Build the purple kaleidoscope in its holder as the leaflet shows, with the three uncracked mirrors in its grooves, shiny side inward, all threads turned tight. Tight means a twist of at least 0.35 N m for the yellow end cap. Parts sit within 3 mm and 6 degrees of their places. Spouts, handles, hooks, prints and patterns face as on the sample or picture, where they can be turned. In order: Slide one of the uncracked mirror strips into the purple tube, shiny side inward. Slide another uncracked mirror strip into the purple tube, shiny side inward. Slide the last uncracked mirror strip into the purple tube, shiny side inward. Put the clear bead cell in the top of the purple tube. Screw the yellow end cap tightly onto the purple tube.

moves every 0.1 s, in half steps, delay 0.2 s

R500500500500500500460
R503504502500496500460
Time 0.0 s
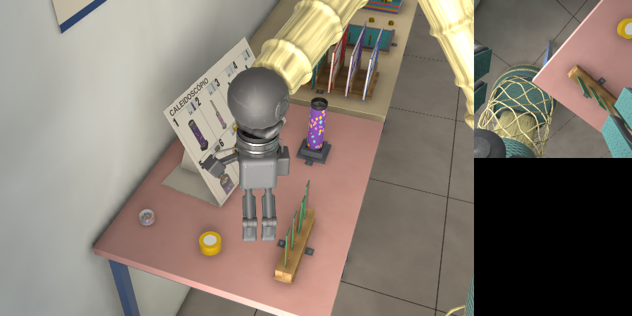C541 R508659398500600500495500600112e580574490

R507512508500488500460
R513528521500472500460
R521546535500456500460
R529564549500440500469e488550574
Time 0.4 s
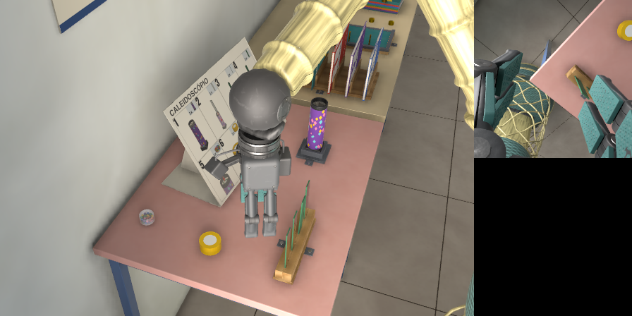C541 R509660399500600500488500599066e580575491

R535576559500428500500e484564588
R537584565500422500500e488570590
R538584563500420500500e491570587
R538580559500424500500e495570578
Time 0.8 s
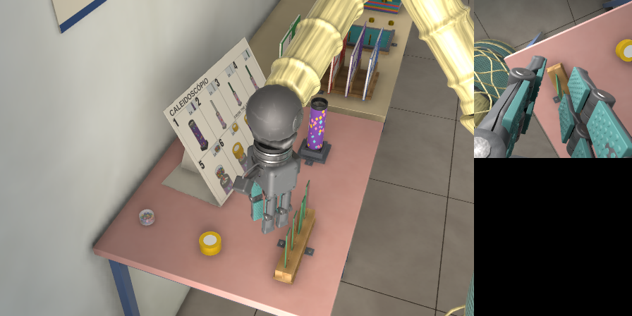C541 R515675410500600500445500583026e577584506

R532576553501434498500e498564568
R524566539501452498500e496552546
R513552521500472500500e495532525
R508534507502486501500e492516509
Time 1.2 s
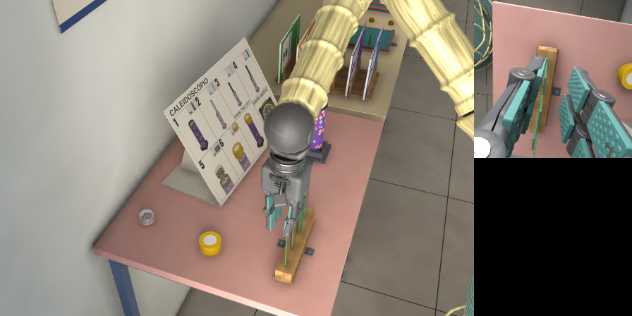C541 R523692422500600500410500544026e576599523

R503516502e495506501
R500506500
R500502500
hold
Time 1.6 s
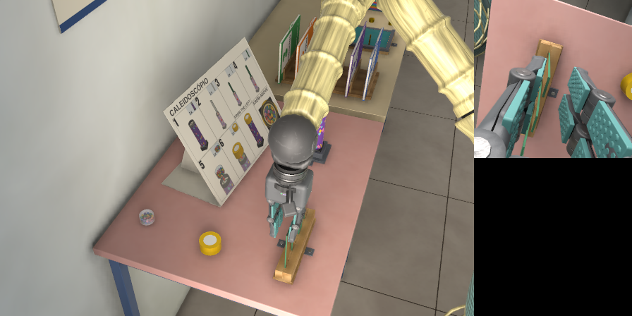C541 R524698424500600500406500535026e575604526

hold
R501500498500500500490
R502506497
R505512496
R505516496
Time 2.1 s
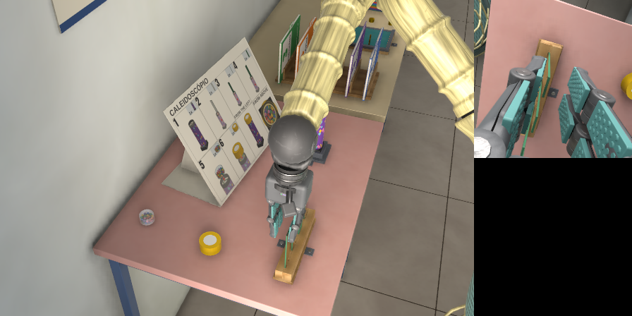C541 R524699424500600500407500536025e575604526

R505516496
R504512498
R502508497500498500500
hold
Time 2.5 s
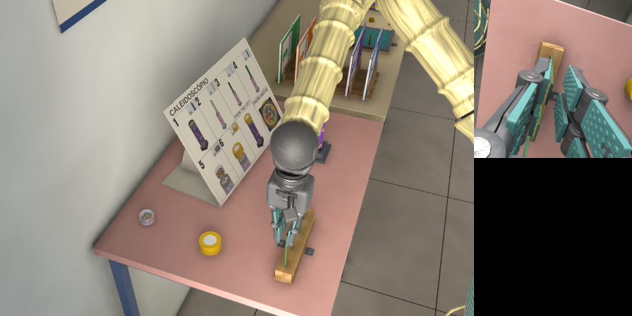C541 R525702423500600500407500535016e574604525

hold
R500498500500500500484
hold
hold
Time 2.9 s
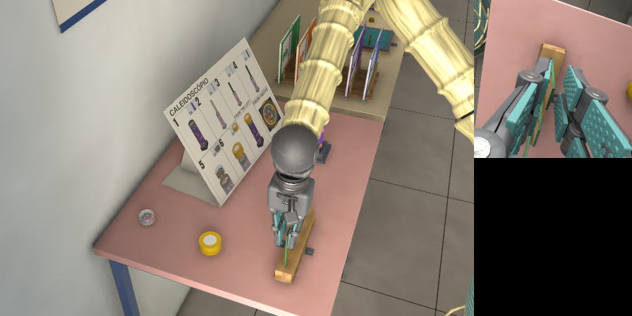C541 R525703423500600500406500535016e573604525

hold
hold
hold
R500490500
R501476498
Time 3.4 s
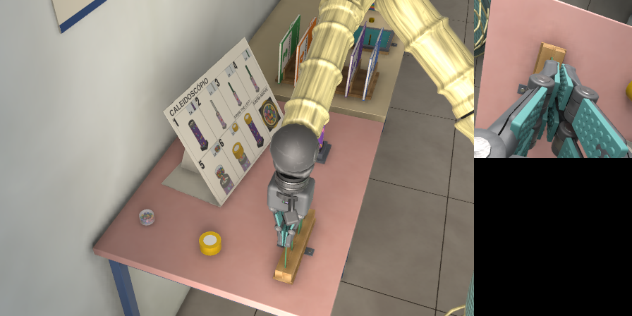C541 R525703423500600500406500535002e573604525

R501454498e517490507
R501434498e524486507
R500412500e529480505
R502400501e532474505
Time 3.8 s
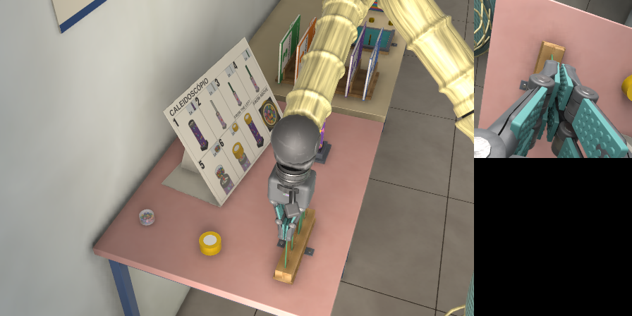C541 R525696423500600500406500535002e575603526

R502396501e533474503
R502398508e535478504
R507402525e541486517
R512410544e547496531
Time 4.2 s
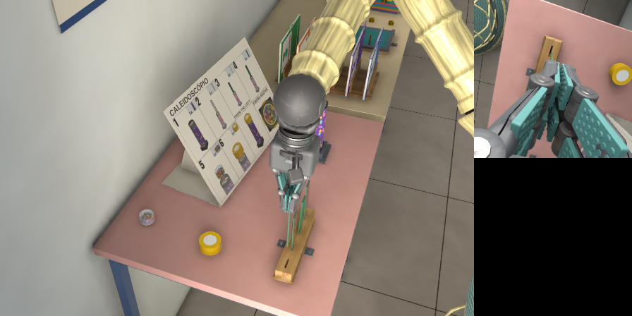C541 R525678423500600500406500535002e582598527

R516428569e553514549
R519450587e559532562
R521472600e561546570
R523488605e559558573
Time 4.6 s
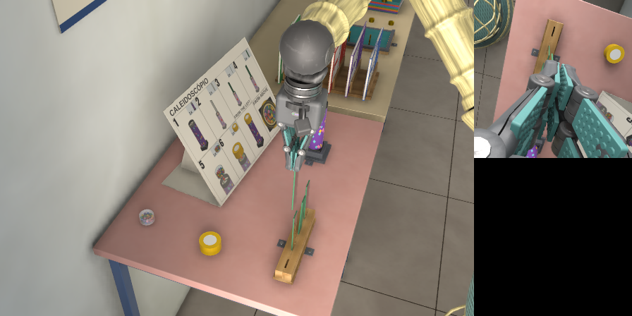C541 R528657435499600500406500535002e593598534

R524496606e556566571
R524500606e556572567
R523500608503502499500e556576562
R524500606e544592560
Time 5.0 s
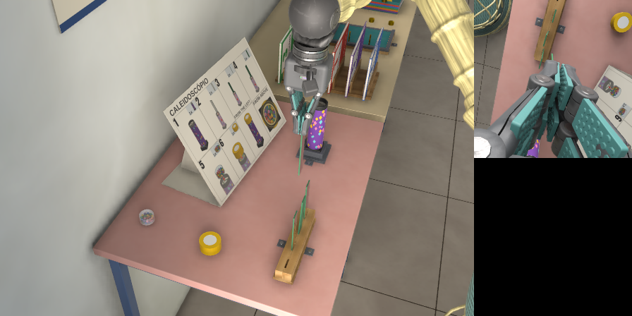C541 R533654457500600499406500535002e606610549

R524498606e536604558
R523500608
R524500604
R523500596
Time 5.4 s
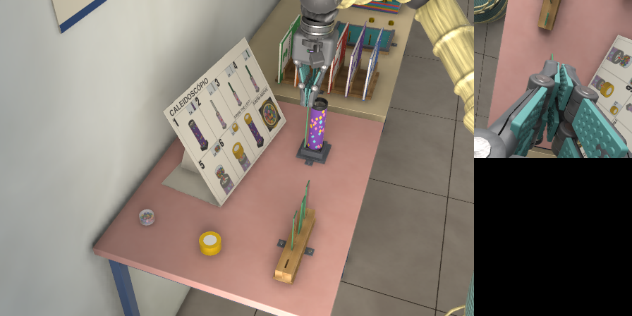C541 R539654480499600499406500535002e616630562

R517500574
R511500553
R508500539
R506500534e519514507
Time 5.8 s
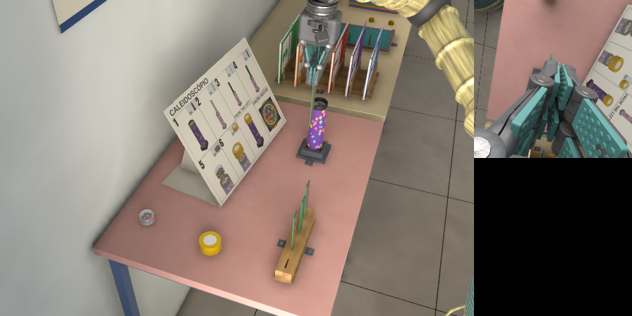C541 R543653499499600499406500535002e625647570

R506500526e521500503
R503498511500500500500
hold
R499500497
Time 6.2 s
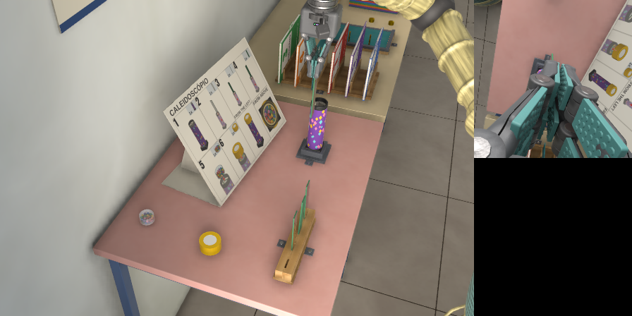C541 R544653506500600500406500535002e629650571

hold
hold
hold
hold
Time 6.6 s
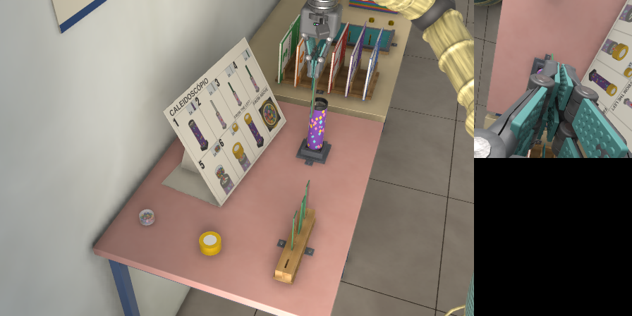C541 R544654506500600500406500535002e629650571

R500498496
hold
hold
hold
hold
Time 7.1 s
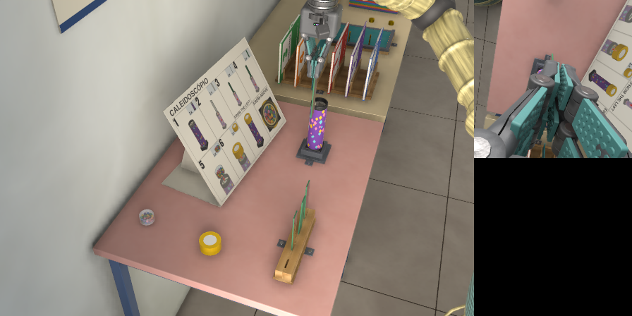C541 R544653505500600500406500535002e629650571

R499498497
R499498495 B500500498
R497498494 B500500495
R497500494500498500500 B500500492
R493500492 B500500490
